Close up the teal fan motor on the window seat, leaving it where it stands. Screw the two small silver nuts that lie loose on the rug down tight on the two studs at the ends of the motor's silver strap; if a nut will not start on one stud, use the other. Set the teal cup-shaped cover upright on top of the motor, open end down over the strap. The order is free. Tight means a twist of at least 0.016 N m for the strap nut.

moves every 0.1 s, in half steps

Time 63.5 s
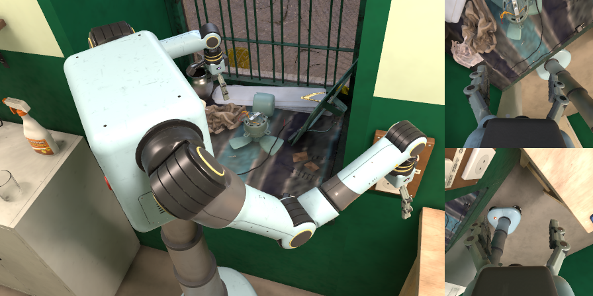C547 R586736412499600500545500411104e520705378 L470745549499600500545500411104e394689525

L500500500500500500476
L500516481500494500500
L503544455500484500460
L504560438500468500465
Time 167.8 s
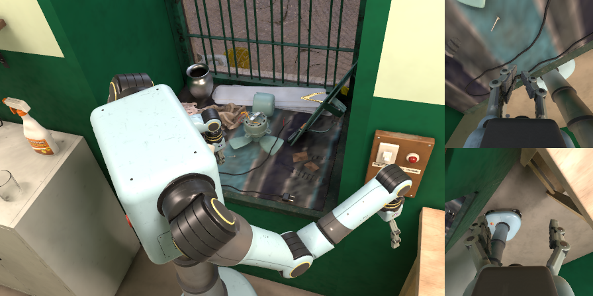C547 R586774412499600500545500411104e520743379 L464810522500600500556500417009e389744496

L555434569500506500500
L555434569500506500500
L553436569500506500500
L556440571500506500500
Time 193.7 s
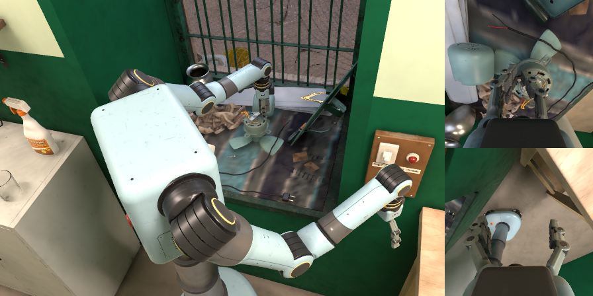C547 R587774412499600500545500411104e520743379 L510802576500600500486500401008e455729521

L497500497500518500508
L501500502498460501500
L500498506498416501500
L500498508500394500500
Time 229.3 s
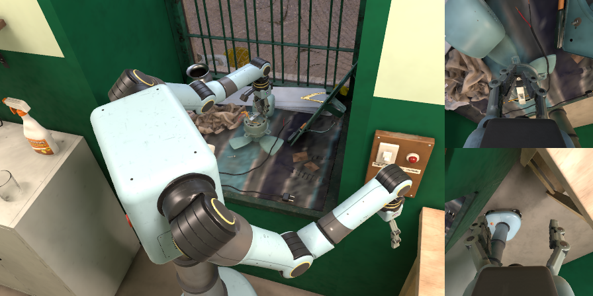C547 R587774412499600500545500411104e520743379 L509803577500600500553500415011e456728521

L503500491501604502497
L501500491503602501500
L500500494500566500500
L499500498500518500505
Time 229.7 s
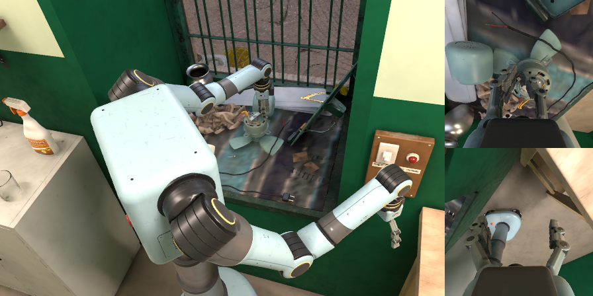C547 R587774412499600500545500411104e520743379 L510803576500600500491500400011e455729520

L499500504500460500500
L500498506500416500500
L498498507499396498500
L496498508499398498500
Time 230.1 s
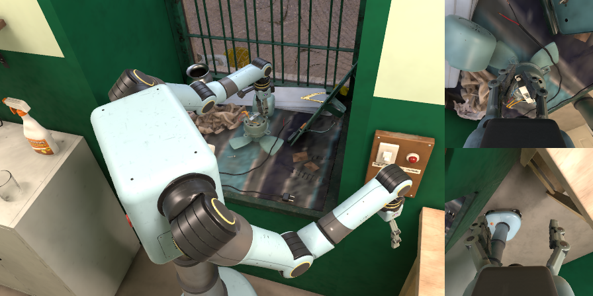C547 R587774412499600500545500411104e520743379 L510803577500600500538500407016e456728521

L495500506500434500500
L499498503500474500500
hold
hold
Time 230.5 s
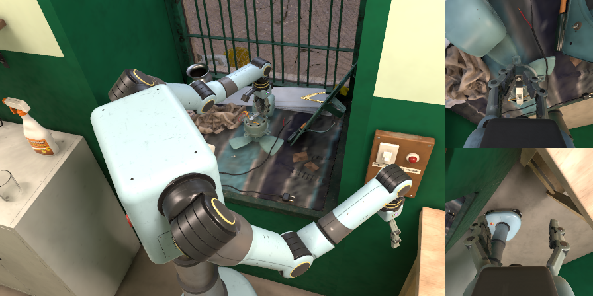C547 R587774412499600500545500411104e520743379 L510803578500600500563500422016e456728521

hold
L500500500500512500500
L501500497500522500493
L501498497500518500500
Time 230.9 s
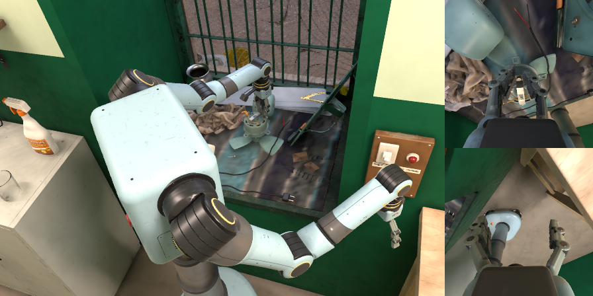C547 R587774412499600500545500411104e520743379 L510803577500600500555500417016e456728521

L501498497500514500500
L501498497500544500500
L502500493500582500500
L501500491500604500500
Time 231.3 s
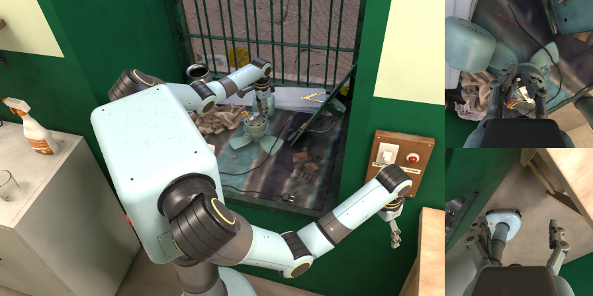C547 R587774412499600500545500411104e520743379 L510803577500600500518500402010e456728521

L499500490503602501500
L498500494502566499500
L499500498500518500506
L499500503498460501500
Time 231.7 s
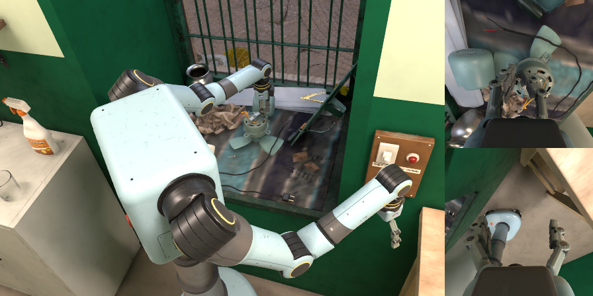C547 R587774412499600500545500411104e520743379 L510803576500600500484500401016e455729520

L500498506498416501500
L499498509500394500500
L498498507500398500500
L497498505499434498500
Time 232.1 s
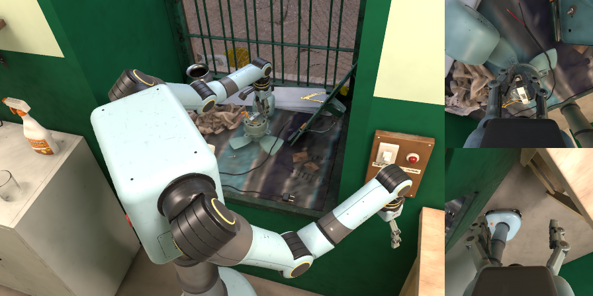C547 R587774412499600500545500411104e520743379 L510803577500600500551500414016e456728521

L499498503499474498493
hold
L499500498500508500500
L501500496501544502500
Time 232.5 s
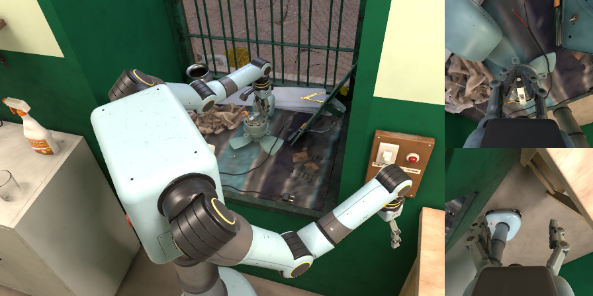C547 R587774412499600500545500411104e520743379 L510803577500600500553500415010e456728521

L502498493503584501500
L501498491502606499500
L500498492500602500500
L498498494500566500500
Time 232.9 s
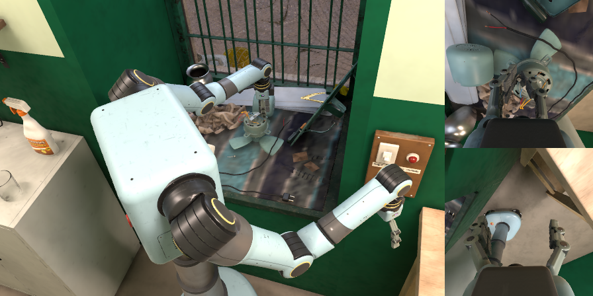C547 R587774412499600500545500411104e520743379 L510803576500600500484500401010e455729520

L499498496500518500506
L501498502500460500500
L500500506498416501500
L499500509498394501500
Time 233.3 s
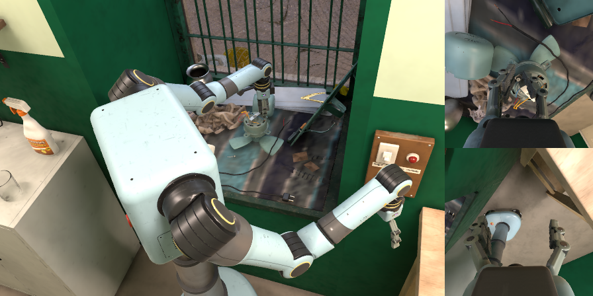C547 R587774412499600500545500411104e520743379 L510803576500600500518500402016e456728521

L496500508500398500500
L497498505502434499500
L498498501500474500493
L500498500
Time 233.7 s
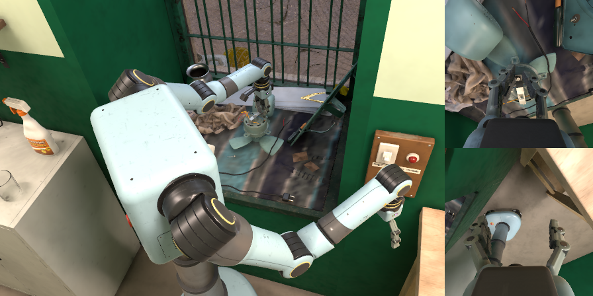C547 R587774412499600500545500411104e520743379 L510803577500600500555500416015e456728521

L500498500500508500500
L501500496500546500500
L502500493500584500500
L501500489500604500500
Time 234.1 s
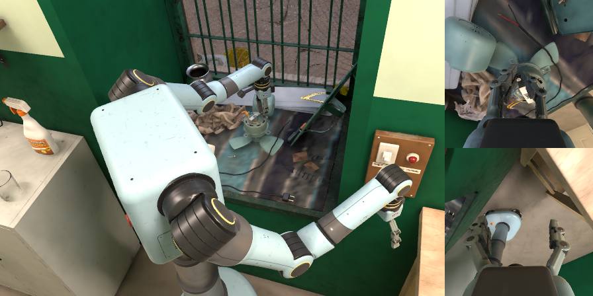C547 R587774412499600500545500411104e520743379 L510803577500600500518500402010e456728521

L499500490502602499500
L498500494500566500500
L497500499500518500506
L499500503500460500500
